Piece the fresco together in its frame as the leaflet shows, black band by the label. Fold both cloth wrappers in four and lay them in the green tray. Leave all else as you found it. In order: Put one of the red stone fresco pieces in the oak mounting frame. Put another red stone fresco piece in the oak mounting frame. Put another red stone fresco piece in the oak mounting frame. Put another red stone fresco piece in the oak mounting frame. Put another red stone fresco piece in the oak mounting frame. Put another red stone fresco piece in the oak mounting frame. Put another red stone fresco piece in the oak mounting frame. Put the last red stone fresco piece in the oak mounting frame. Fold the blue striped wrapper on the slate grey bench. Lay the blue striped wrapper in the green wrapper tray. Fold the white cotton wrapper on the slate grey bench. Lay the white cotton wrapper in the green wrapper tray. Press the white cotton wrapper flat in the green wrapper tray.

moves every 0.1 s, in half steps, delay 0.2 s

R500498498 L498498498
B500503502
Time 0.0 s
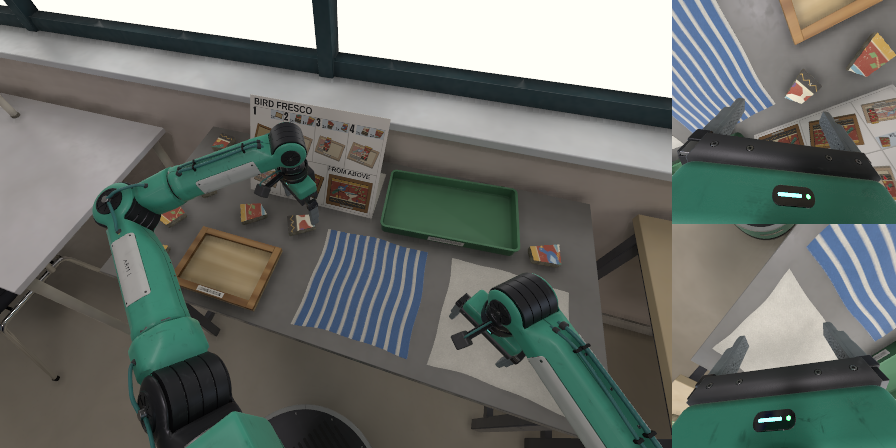C556 R568677296500600501440499580110e601634208 L472672377499600499440500580110e385635351

R498498498 B501509508
L498498498 B501518515
B502528523
B502537530
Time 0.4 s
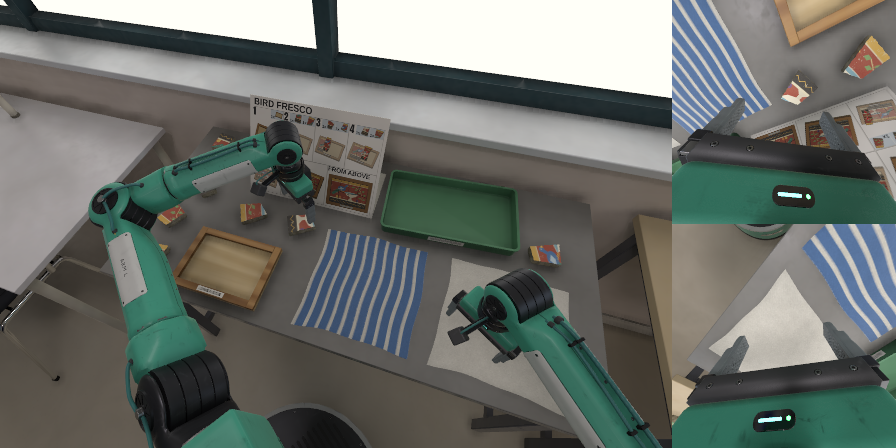C556 R565677299499600501439499579110e600634211 L469671379499600499439500579110e383635352

B503545537
B502552543
B502558548
B502562551
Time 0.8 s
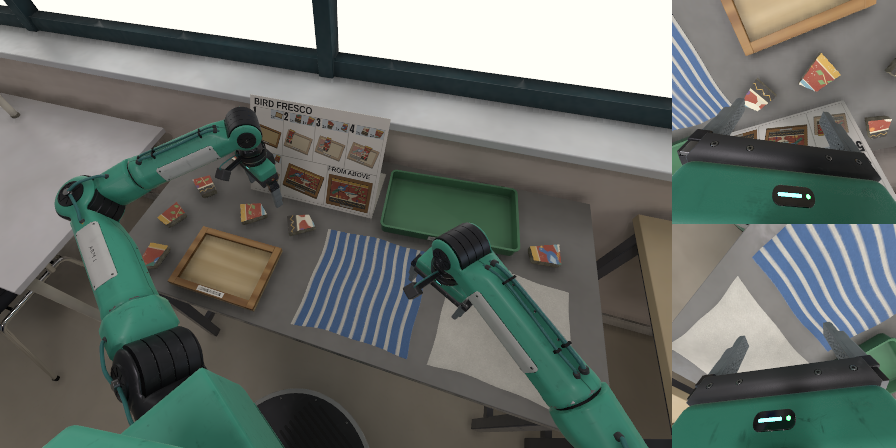C556 R546677323499600501431499573110e590634235 L442671393499600499431500573110e362635357

B503567555
B503569557
B502570558
B502569558
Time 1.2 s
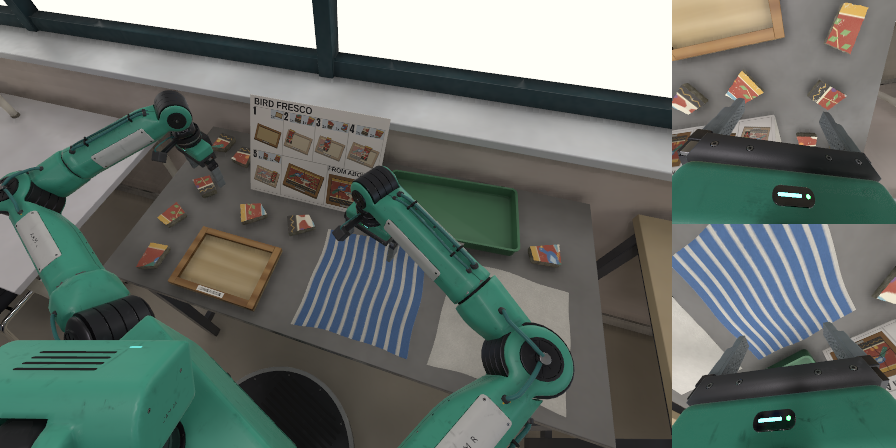C556 R510677357499600500421499561110e568634275 L397672410500600499421500561110e325635362

B502568557
B502565554
B502561550
B503554545
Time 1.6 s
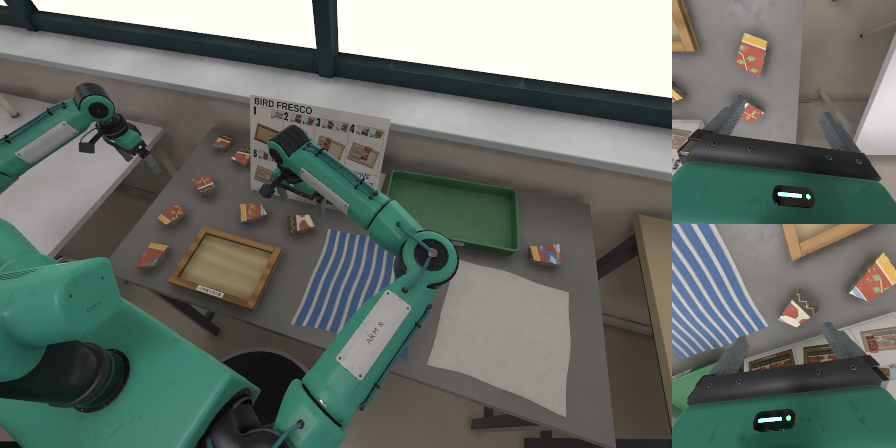C556 R466677386499600500412499547110e537634316 L345672420500600499412500547110e282635360

R505498495 B503548540
B502541534
B501532527
L503496496 B501523520
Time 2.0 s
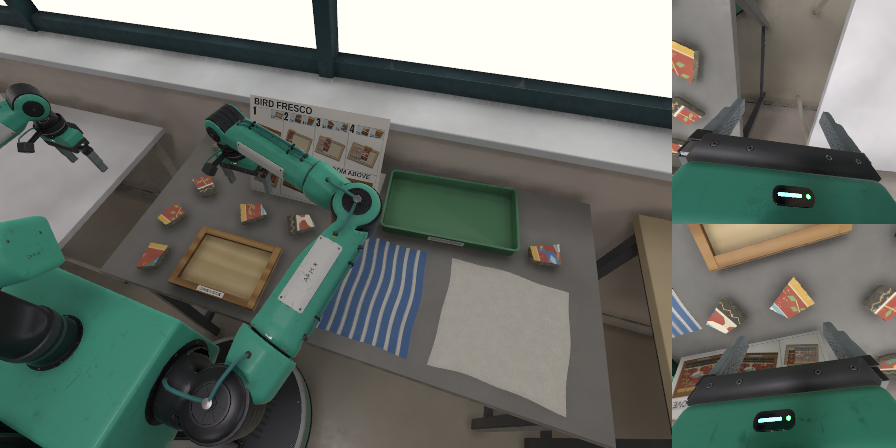C556 R429677404500600500406500535110e507634345 L305672422500600499406501535110e249635354

B501514512
hold
hold
hold
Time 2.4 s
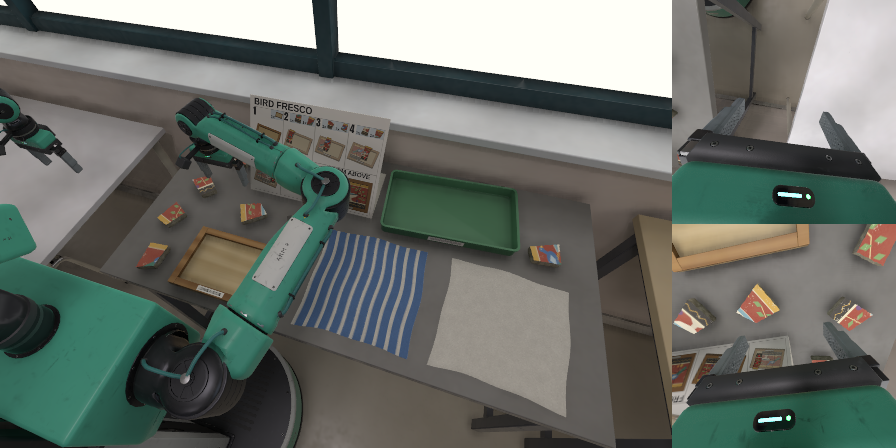C556 R414677409500600500405500530110e492634357 L289672421500600499405501530110e234635349

hold
hold
hold
hold
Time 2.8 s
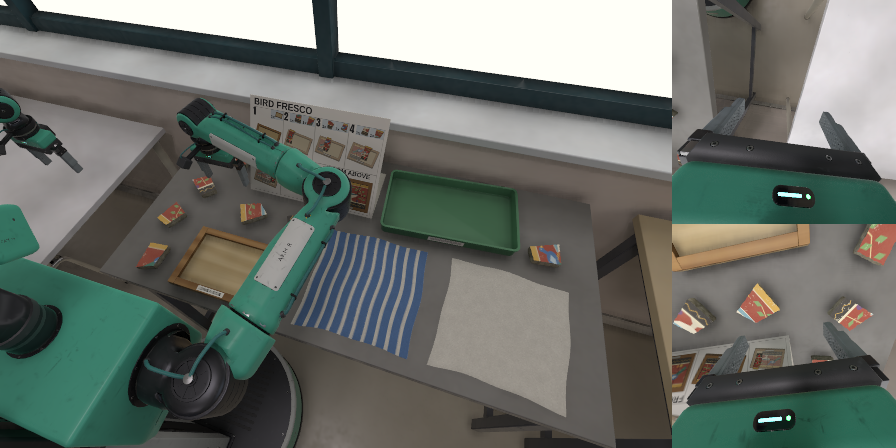C556 R415677409499600500405499530110e492634357 L290672421500600499405500530110e234635349

R507498491 L512498502
R512500486500500500496 L525500510500500500496
R519500481 L545504523
R524500473500500500494 L564508534500502500494
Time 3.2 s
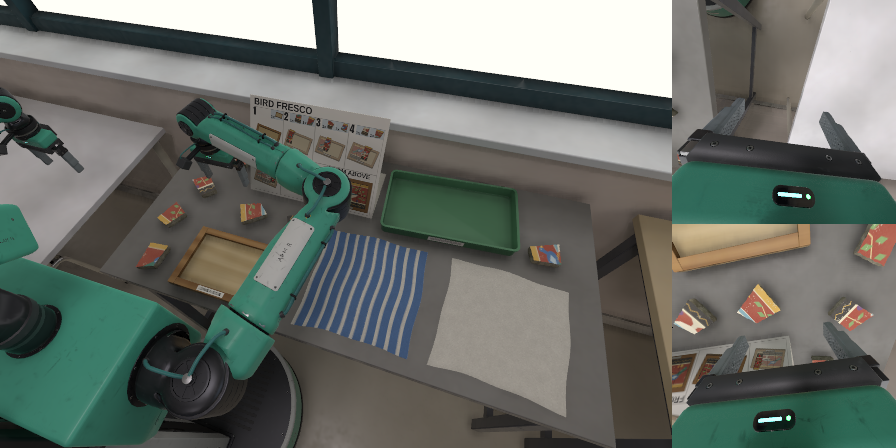C556 R415677409499600500405499530110e492634357 L291672421500600499405500530110e234634350

R531502466 L584512545
R537504459500500500494 L599514553502502500496
R544504450500498500500 L607514557502504500500
R551506443500498500494 L606516559502504498495
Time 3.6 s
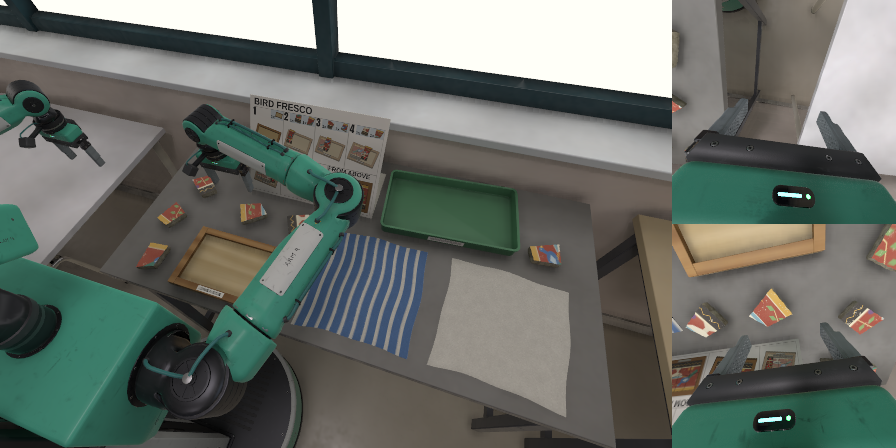C556 R421678403500600500405499530095e498635353 L306675430500600498405500531097e241625360

R556508440 L606518559
R554508439500500500493e554504450 L606518559502502498495e598472575
R554508439 L608518559e604478572
R556508440498500500494 L606518559502502500496e609490569
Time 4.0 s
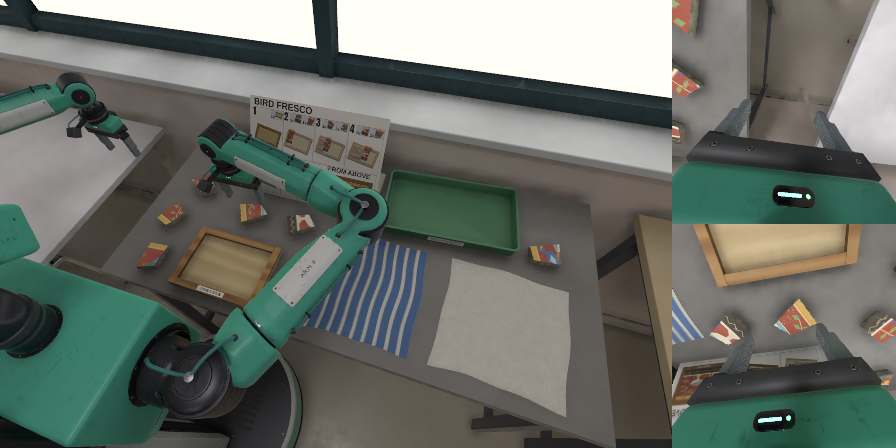C556 R432679391499600501404499529082e510637345 L328679444500600499406500533087e258616377

R554512439498498500500 L606518559502504498500e608502563
R551512441500498500496 L606520559502504498495e614510560
R546512448 L606520559e618516552
R539510455498500500497 L606522559502502500496e624524547
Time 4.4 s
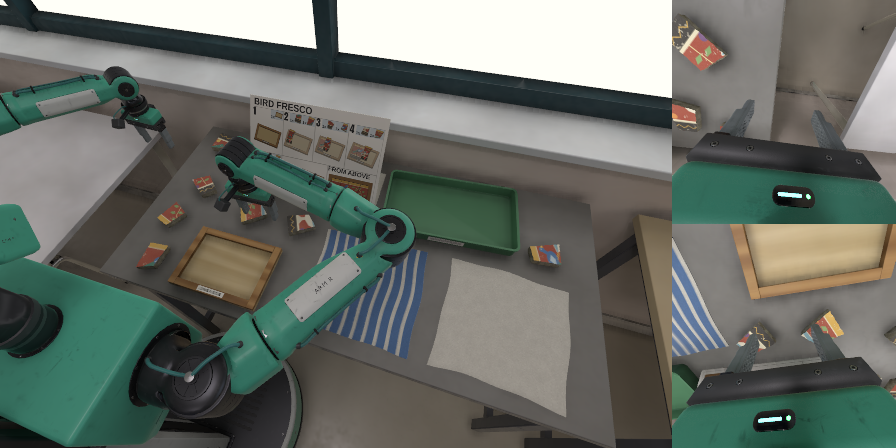C556 R443682379499600500404499529072e522638332 L350683457500600499407500535078e281613392

R532508464 L604522558502502500500e627534541
R525506471 L601522558502504498497e628540534
R517504478500500498500 L588520550e620538522
R513502484 L571514539
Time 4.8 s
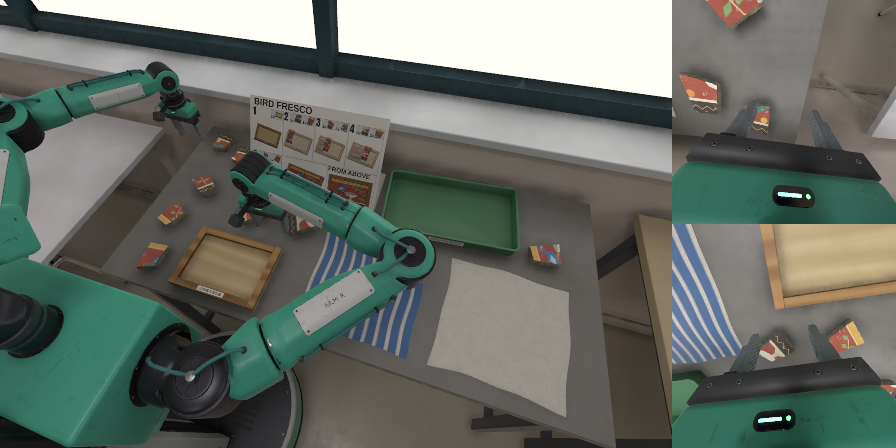C556 R451684371499600500404499529069e529640321 L373689470500600499407500537072e306618402

L548508528
L530504517502500500500
L509502507
R498498498 L500500502
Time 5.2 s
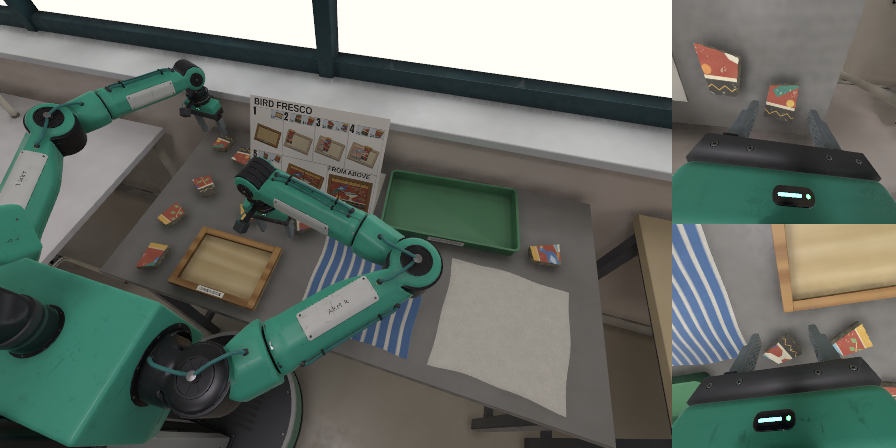C556 R454685368500600500404500529069e532640317 L387692478500600499407500538072e327625406

hold
hold
hold
hold
L496496497
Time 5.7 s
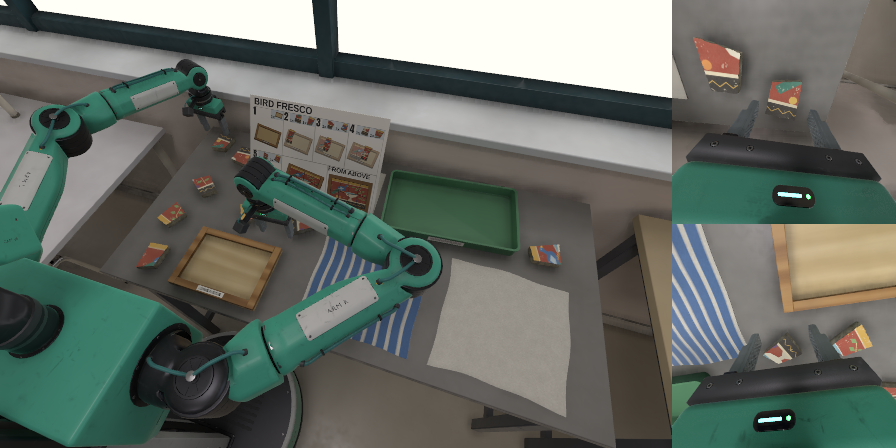C556 R454685368500600500404500529069e532640317 L388692479500600500408500538072e330626406

R496496497 L495496495
hold
hold
hold
L500510498500502500497
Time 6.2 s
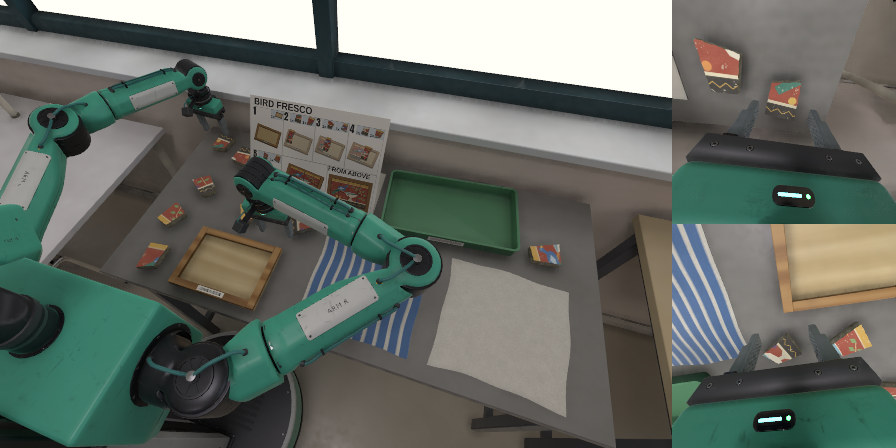C556 R454684368500600500404500529069e531640318 L387692478500600500408500538072e329625406

L502526500500502500496
L502546502500502500500
L502558502502502498497
L502554498
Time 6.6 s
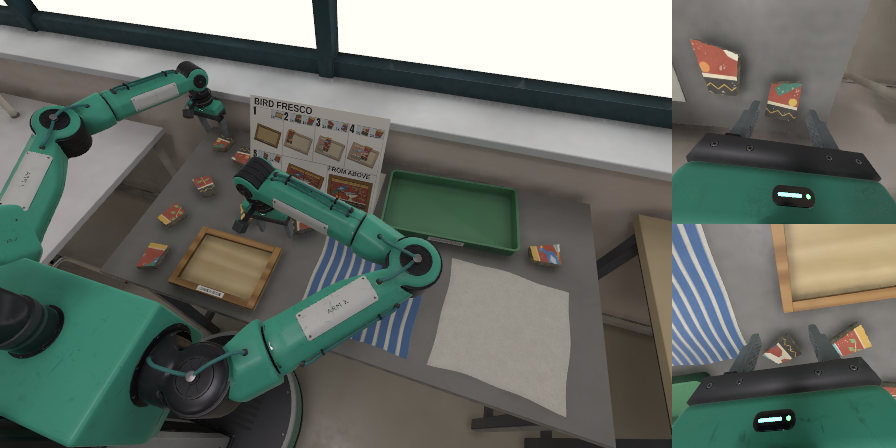C556 R454684368500600500404500529069e531640318 L387695478500600500408500539068e329627406

L500534498500500500496
L500514498e516510498
L500502498500500500496
hold
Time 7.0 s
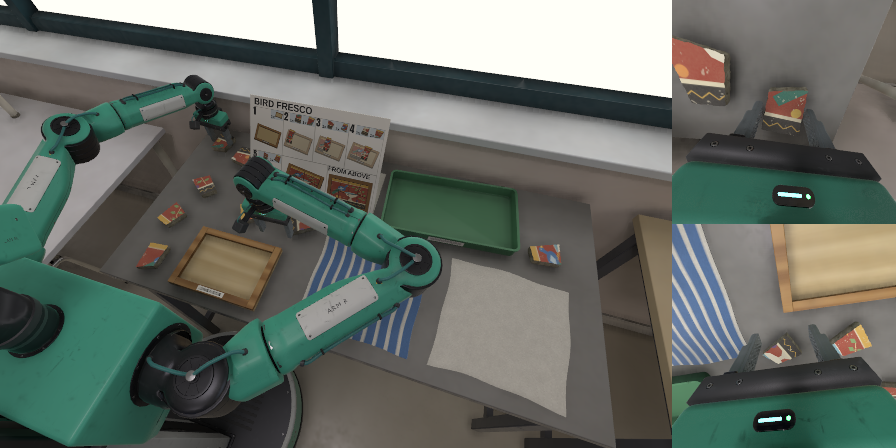C556 R454685368500600500404500529069e531640318 L388706479500600500408500540061e330633407

L498498498500500500496
L498498498
L498496498500500500496
L498486498
L499470496500502500500
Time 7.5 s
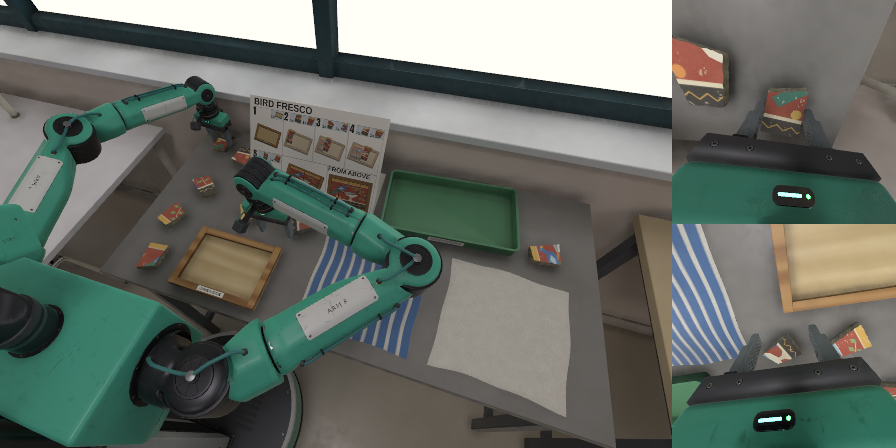C556 R454685368500600500404500529069e531640318 L388706479500600500408500540056e331633407

L498444488502508500500
R498498498 L498430471502518500500
L500444435500542500500e453454493
L501474401498564500500e433458490
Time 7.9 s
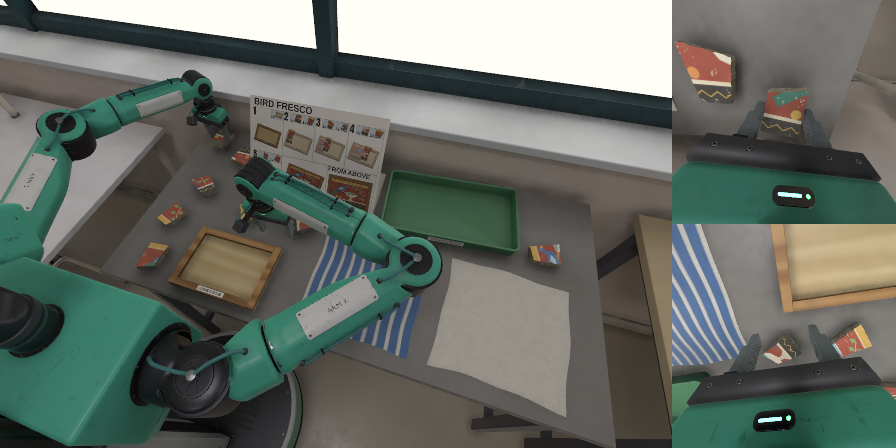C556 R454685368500600500404500529069e531640318 L388699478500600501410499543056e329630407

L499492385500576500500e432470492
L500494381500578500500e439480491
L502496379498580500500e449486490
L502496381498580502500e459490492
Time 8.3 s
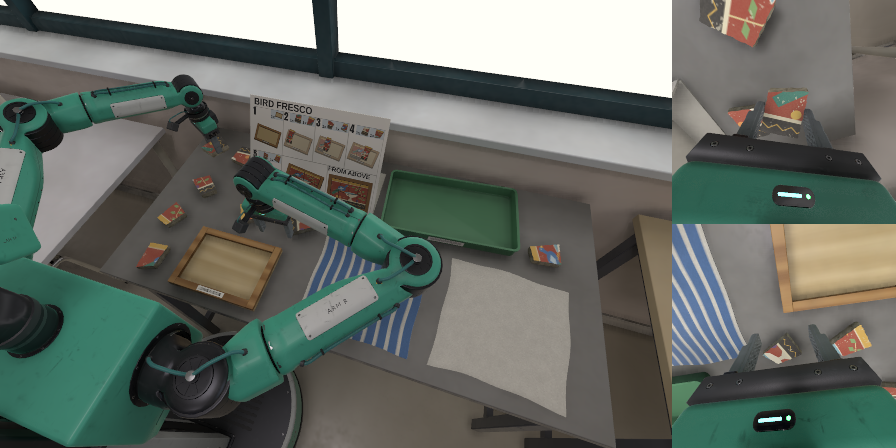C556 R454685368500600500404500529069e531640318 L389693454500600501445499584056e312618403

L502498381498578502500e467494493
L502498379500580500500e471496494
L502500381500580500500e479498495
L501500383498580502500e486496496
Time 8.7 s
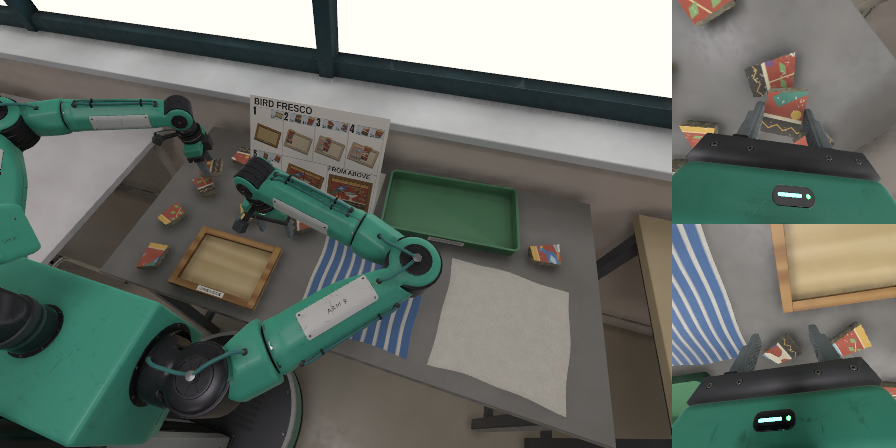C556 R454685368500600500404500529069e531640318 L390693432500600500494500600056e305616402

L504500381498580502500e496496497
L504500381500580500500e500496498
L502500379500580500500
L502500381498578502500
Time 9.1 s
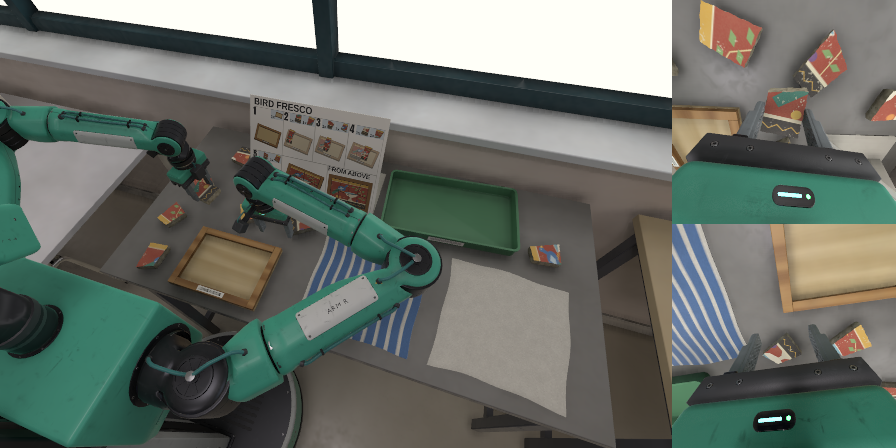C556 R454685368500600500404500529069e531640318 L391693407500600500551500586056e301615400

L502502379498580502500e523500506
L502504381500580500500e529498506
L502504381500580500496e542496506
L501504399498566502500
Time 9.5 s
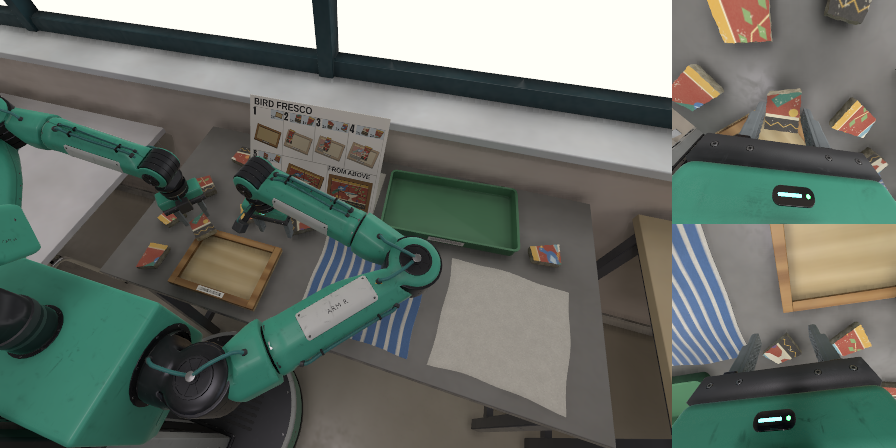C556 R454685368500600500404500529069e531640318 L391693382500600500590500544052e303614400

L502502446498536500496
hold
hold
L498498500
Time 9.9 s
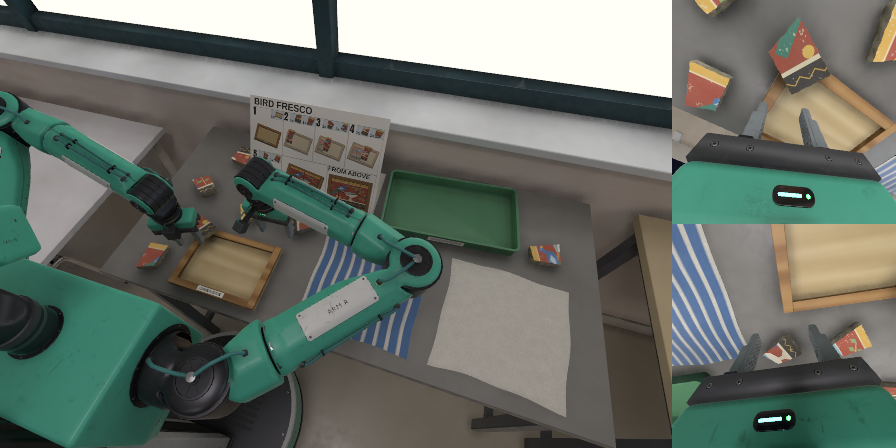C556 R454685368500600500404500529069e531640318 L392694366500600500600500507047e310613402

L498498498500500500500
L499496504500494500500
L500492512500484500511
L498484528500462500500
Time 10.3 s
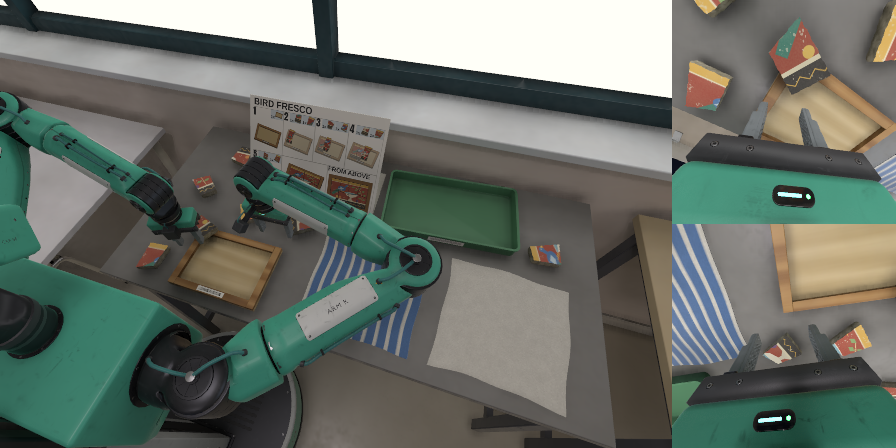C556 R454685368500600500404500529069e531640318 L392694366500600500600500507047e310613402

L497476544500440500519
L498474554500428500500e475484490
L498476556500426500504e479482489
L499480548500436500500e483486491
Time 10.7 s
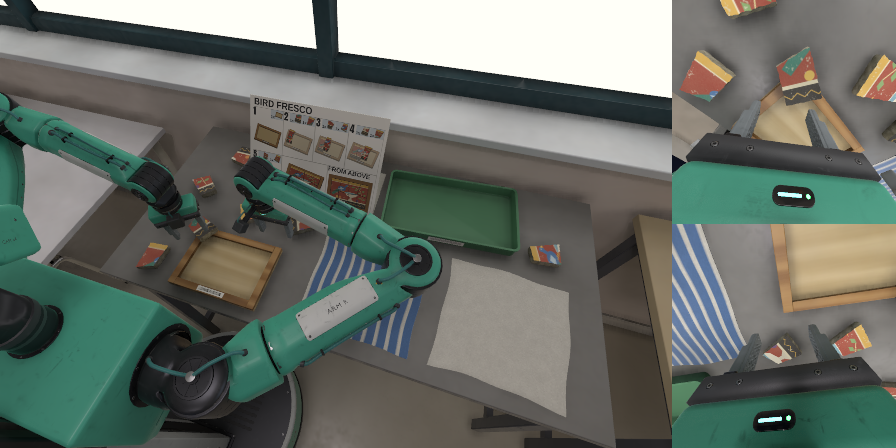C556 R454685368500600500404500529069e531640318 L392690375500600500589500545067e306611400

L497486532500456500500
L498492516502478500500
hold
hold
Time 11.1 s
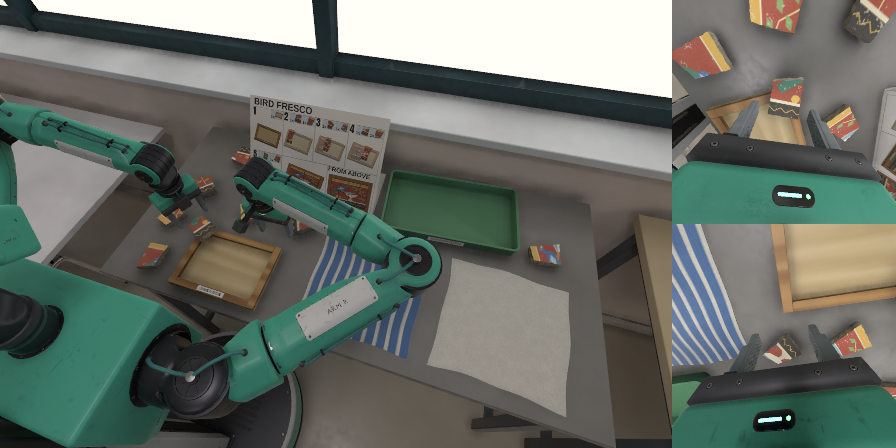C556 R454685368500600500404500529069e531640318 L392687383500600499569500572071e303609399

hold
hold
L500498498
L502500498
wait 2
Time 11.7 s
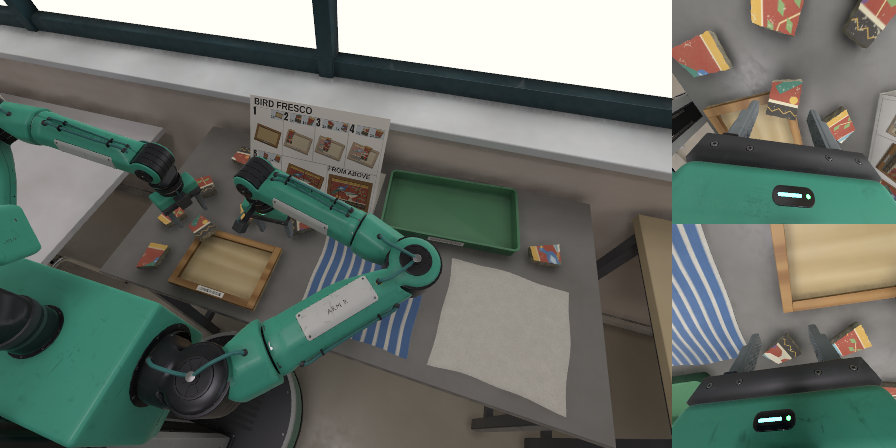C556 R454685368500600500404500529069e531640318 L392687383500600500568500573071e303609399

L498500498
L498510498
L496522497500500500496
L496542497
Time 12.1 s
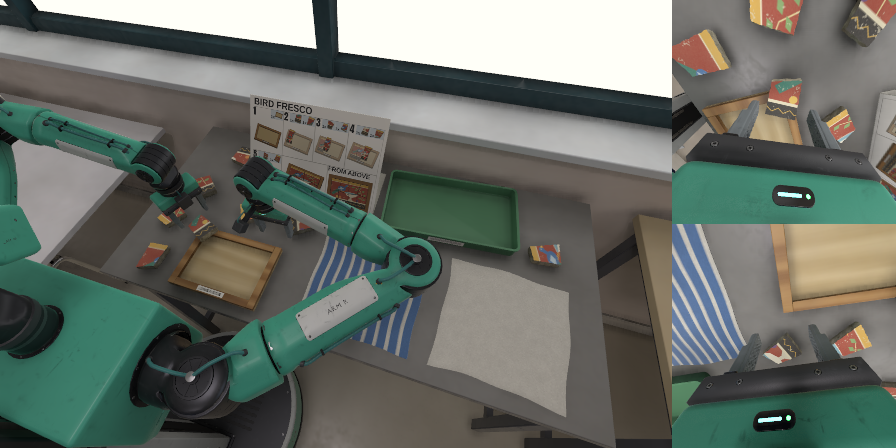C556 R454685368500600500404500529069e531640318 L392687383500600500568500573071e303609399

L496556497500498498496
L498550498e511524510
L498532500500500500496
L500514498
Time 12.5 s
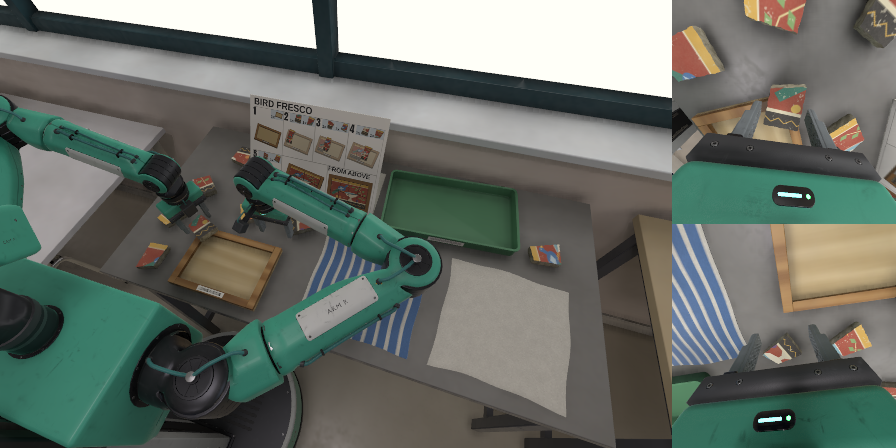C556 R454685368500600500404500529069e531640318 L392697383500600500567500574064e304613401

L498504498500500500496
hold
L498498500500500500496
hold
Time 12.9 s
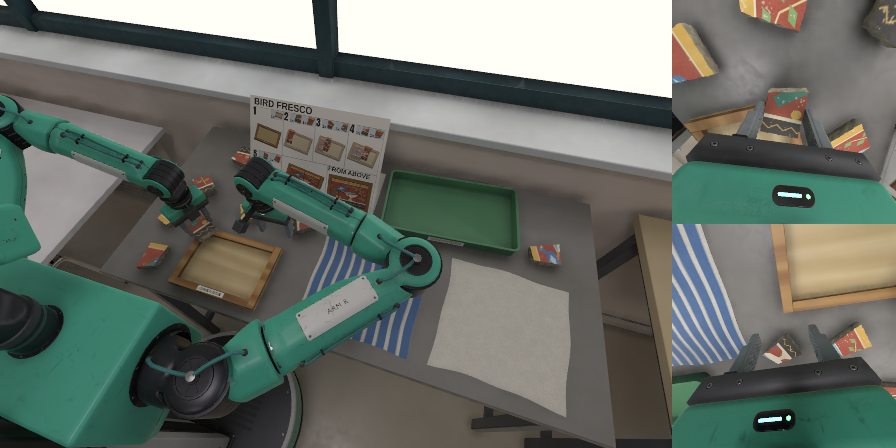C556 R454685368500600500404500529069e531640318 L392700383500600500568500574056e306615401

hold
L498488498
L499478496500502500500
L500464486500514500500
L501458470500530500500
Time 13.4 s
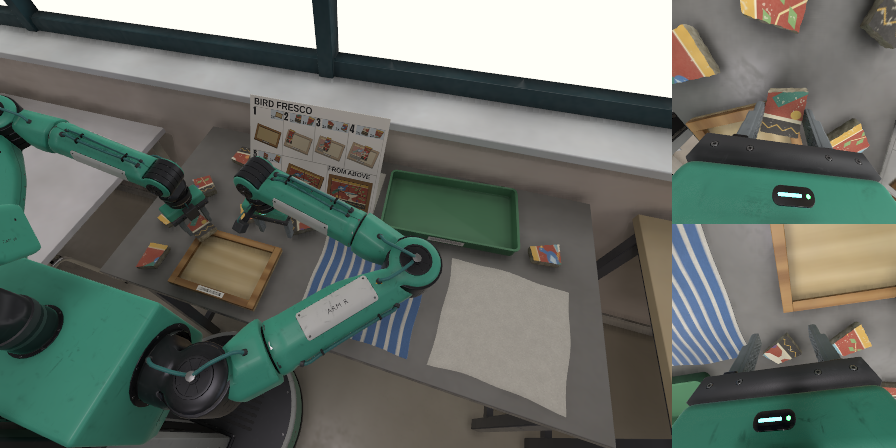C556 R454685368500600500404500529069e531640318 L391699383500600500568500573056e305615401

L500470443500556500500e512486498
L500490421500576500500e526494502
L501502411500586500500e538502506
L501504411500588500500e543506509
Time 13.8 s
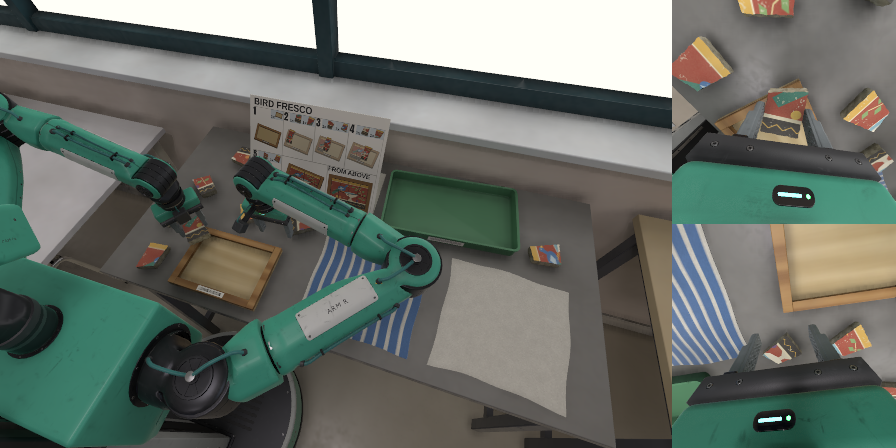C556 R454684368500600500404500529069e531640318 L392693374500600500587500550056e306612400

L499504425500576500500e541508508
L499504439500560500500e538508506
L498504457500542500500e526506504
L500502474500524500500e516504502
